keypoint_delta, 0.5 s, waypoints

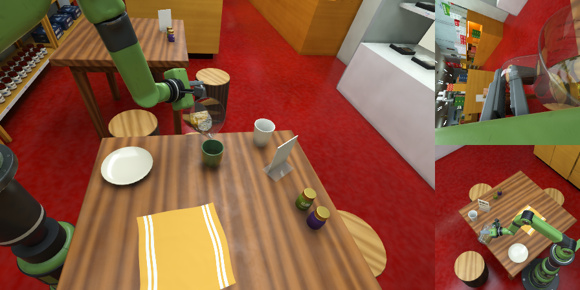R -17 382 644, 57 30 76, 29 79 -53, 9. Camera 593, 6 71 70, 100 -8 0

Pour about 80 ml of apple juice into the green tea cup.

R522495513496512498492497507
